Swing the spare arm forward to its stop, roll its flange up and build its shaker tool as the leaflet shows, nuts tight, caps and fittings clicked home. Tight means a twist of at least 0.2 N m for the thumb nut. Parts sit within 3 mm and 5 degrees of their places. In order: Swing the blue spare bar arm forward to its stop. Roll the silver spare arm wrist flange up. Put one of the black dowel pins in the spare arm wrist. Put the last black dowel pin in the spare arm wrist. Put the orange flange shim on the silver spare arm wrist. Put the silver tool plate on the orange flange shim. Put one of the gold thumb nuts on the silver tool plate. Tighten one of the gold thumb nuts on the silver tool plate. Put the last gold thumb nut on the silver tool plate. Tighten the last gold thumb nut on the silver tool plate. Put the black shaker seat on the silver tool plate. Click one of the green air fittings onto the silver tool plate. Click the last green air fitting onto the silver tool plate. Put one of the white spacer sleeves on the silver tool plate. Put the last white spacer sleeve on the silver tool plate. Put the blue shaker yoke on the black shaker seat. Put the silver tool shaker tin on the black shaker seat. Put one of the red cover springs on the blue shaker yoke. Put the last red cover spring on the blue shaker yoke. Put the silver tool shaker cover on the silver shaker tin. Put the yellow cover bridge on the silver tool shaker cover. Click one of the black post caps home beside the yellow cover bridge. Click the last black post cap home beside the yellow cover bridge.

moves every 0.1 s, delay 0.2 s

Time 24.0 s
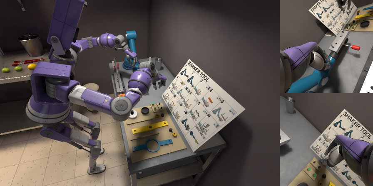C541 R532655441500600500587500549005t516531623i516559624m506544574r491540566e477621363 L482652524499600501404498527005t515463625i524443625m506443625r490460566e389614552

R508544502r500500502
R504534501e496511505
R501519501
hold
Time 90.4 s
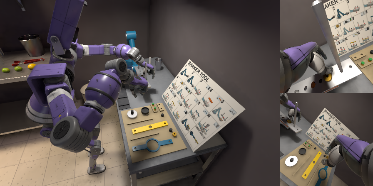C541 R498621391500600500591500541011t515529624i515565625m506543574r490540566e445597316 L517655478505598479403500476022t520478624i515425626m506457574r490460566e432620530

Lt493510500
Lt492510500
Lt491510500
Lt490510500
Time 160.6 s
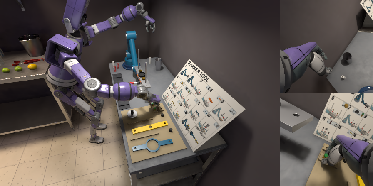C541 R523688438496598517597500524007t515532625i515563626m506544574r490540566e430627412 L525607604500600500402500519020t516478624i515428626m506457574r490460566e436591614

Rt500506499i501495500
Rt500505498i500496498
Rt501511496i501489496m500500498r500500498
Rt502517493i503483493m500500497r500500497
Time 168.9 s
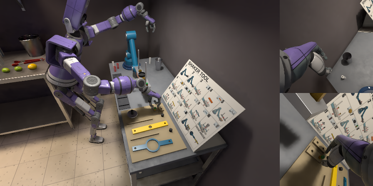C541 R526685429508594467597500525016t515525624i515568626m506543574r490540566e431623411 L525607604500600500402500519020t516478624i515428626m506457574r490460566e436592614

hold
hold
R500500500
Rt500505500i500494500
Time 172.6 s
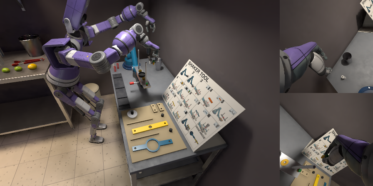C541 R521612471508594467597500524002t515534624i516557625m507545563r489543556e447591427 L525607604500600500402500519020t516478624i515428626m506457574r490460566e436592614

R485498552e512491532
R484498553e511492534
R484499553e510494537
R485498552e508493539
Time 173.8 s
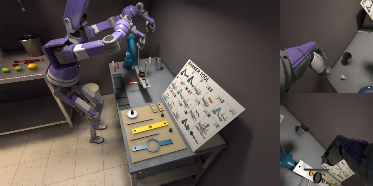C541 R500621530508594467597500524002t515534624i516557625m507545563r489543556e456588467 L525607604500600500402500519020t516478624i515428626m506457574r490460566e436592614

R486554490e502527486
R489548492e500525488
R493541495e500523494
R497527498e499514496
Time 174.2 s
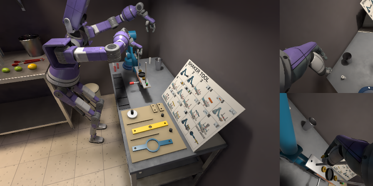C541 R495643527508594467597500524002t515534624i516557625m507545563r489543556e457600462 L525607604500600500402500519020t516478624i515428626m506457574r490460566e436591614

R498513499
hold
hold
hold
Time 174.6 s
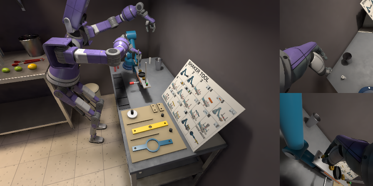C541 R494650526508594467597500524002t515534624i516557625m507545563r489543556e457603461 L525607604500600500402500519020t516478624i515428626m506457574r490460566e435591614

R501502500500500501500
R502504500
R502506500
R501507500
R500507500
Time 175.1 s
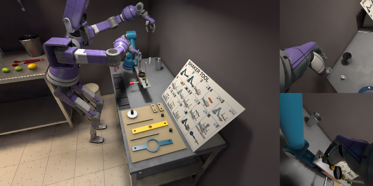C541 R495651526507594467597501524002t515534624i516557625m507545563r489543556e456604461 L525607604500600500402500519020t516478624i515428626m506457574r490460566e435591614

R500506500
R500504500
hold
hold
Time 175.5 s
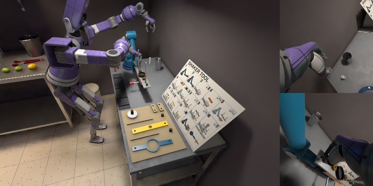C541 R495654526507594467597501524002t515534624i516557625m507545563r489543556e456606461 L525607604500600500402500519020t516478624i515428626m506457574r490460566e435591614

hold
R500505500
R500509500
R500507500
hold
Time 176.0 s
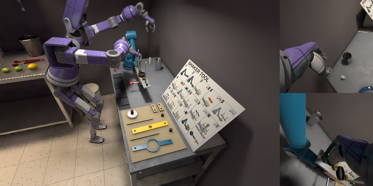C541 R495655526508594467597501524002t515534624i516557625m507545563r489543556e456607461 L525607604500600500402500519020t516478624i515428626m506457574r490460566e435591614

hold
R500500500
R500498500
R500498500
hold
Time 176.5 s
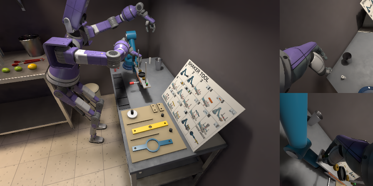C541 R495656526508594467597501524002t515534624i516557625m507545563r489543556e456607461 L525607604500600500402500519020t516478624i515428626m506457574r490460566e436591614

hold
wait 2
Rt501509497i501492497 L500517506495496499500
Rt500501500i500500501 L501535512490491498500
Rt500499500i500501500 L501546516486488498500
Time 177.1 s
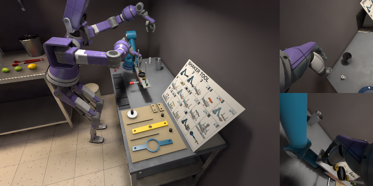C541 R495656526508594467597501524002t516533624i516557625m507545563r489543556e456607461 L525607604501600499402501519020t516478624i515428626m506457574r490460566e435593615

Rt500498500i500501500 L502548516485488498500
Rt500498500i500502499 L502548516485487497500
R499498501t500498500 L503546514485487497500
R494486506501501501500t500493500i499509500m500499504r500499504 L502544511484487497500
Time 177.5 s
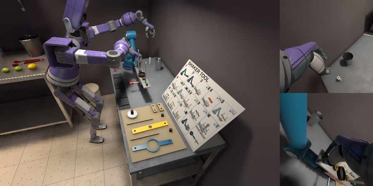C541 R495655526508594467597500524006t516531624i516559626m507545563r489543556e456607461 L526627609505598480400505502020t516478624i515428626m506457574r490460566e428605621

R486475513502501501500t500494500r500499505 L502540508485488497500
R475473521504502500500t499496500m500499508r501499505e501487516 L500539504485487497500e486516507
R466478523506503501500t500499500m500500505r501499505e501483516 L498538502485487498500
R467485499506503501500m500500504r500499505e501482492 L497537501485487498500
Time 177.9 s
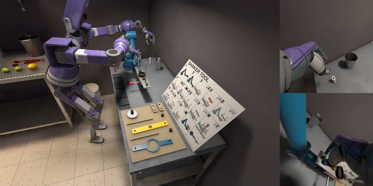C541 R491648530507595469597501523015t515525624i515567626m507544566r489542560e457603465 L527644613514591460402507482020t516478624i515428626m506457574r490460566e422613624

R475491468506503501500m500500502r500499504e499480463 L498537500485487497500
R484496448505503501500m500500502r500499503e496487445 L498535498485488497500
R488499441505503502500m499500502e491496438 L498538498486488497500
R490502442504502502500m499500502e485504437 L498537499490491498500
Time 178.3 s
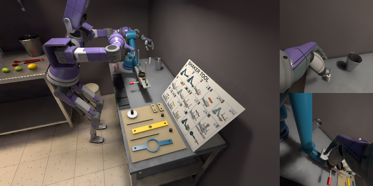C541 R478642526505597478598499519016t515525624i515568626m507543571r490541565e456596453 L527660613526579445408504462020t516478624i515428626m506457574r490460566e417621625

R491500442504502502500m500500502e479504437 L499532500494494499500
R490501442504503502500m500500502e473504438 L500520500
R490501442504503501500e466504438
R491499442505502501500e457503439 L500499501
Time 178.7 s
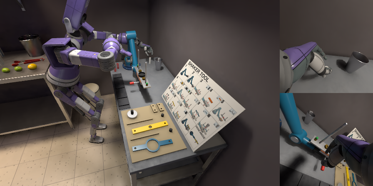C541 R474643502503599484599500516016t515525624i515568626m506543573r490540566e447598426 L527674612534571439413500451020t516478624i515428626m506457574r490460566e415627623

R492501442505502501500e449508442 L499500500500500500500
R498503444504503501500
R506507444504503501500
R518512448504502502500
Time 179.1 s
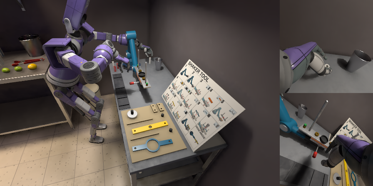C541 R470643478502600492599499512016t515525624i515568626m506543574r490540566e427600402 L527674612535571438413500451020t516478624i515428626m506457574r490460566e415627623

R527515453504502501500
R528515462504502500500
R523512471503502500500
R512506484
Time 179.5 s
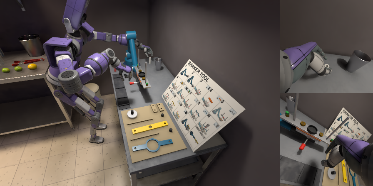C541 R478648457500600498600500509016t515525624i515568626m506543574r490540566e410602392 L527674612535571438413500451020t516478624i515428626m506457574r490460566e415627623

R504502495
hold
hold
hold
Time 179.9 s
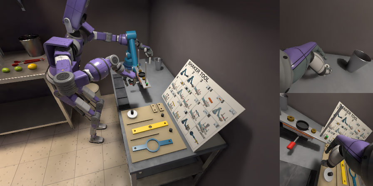C541 R482650451500600500600500508016t515525624i515568626m506543574r490540566e409603391 L527674612535571438413500451020t516478624i515428626m506457574r490460566e415627623

hold
L500509499
R500500500 L500519498
L500523499
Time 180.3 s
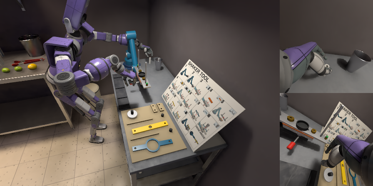C541 R482650451500600500600500507016t515525624i515568626m506543574r490540566e409603391 L527676612535571439413500451020t516478624i515428626m506457574r490460566e416628623

L501518500
L500511500
hold
hold
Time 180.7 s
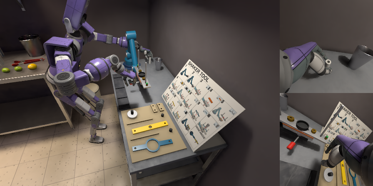C541 R482650451500600500600500507016t515525624i515568626m506543574r490540566e409603391 L527683611535571438413500451020t516478624i515428626m506457574r490460566e417632620

hold
Lt499496500i500506500
hold
Lt500496500i500506500
Lt500496500i500506500
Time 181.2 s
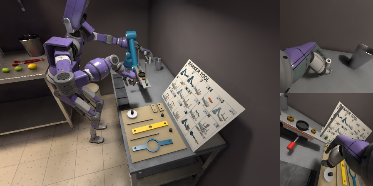C541 R482650451500600500600500507016t515525624i515568626m506543574r490540566e409603391 L527683611535571438413500451016t515475624i515432626m506457574r490460566e417632620

Li500506500
Lt500496500i500506500
Lt500496500i501506500
Lt500501500i500502499
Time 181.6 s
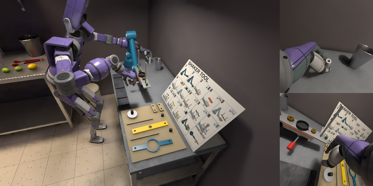C541 R482650451500600500600500507016t515525624i515568626m506543574r490540566e409603391 L527683611535571438413500451009t515472624i515438626m506457574r490460566e417632620

Lt500496499i501506498
Lt501492498i502510497m500500497r500500497
Lt501487497i502511497
Lm500500497r500500497
